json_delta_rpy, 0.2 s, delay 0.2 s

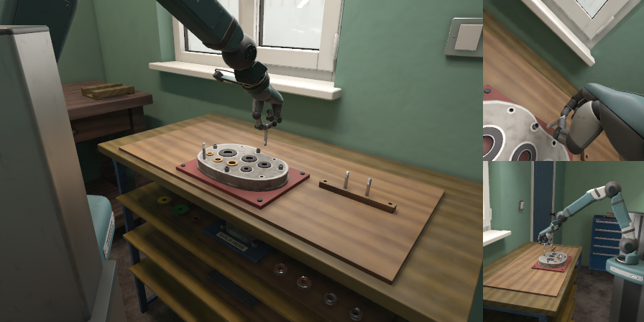R 328 -480 119, 0 0 -100, 47 -88 0, 0, tips 18 36 106, 19 55 107, 7 44 65. Base. Camera -421 -224 385, 88 -22 -41, -24 -97 1

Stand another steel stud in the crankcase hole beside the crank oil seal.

{"arm": {"position": {"x": 19.7, "y": 14.9, "z": -5.1}, "rotation": {"roll": 0.3, "pitch": -0.2, "yaw": 2.4}}}
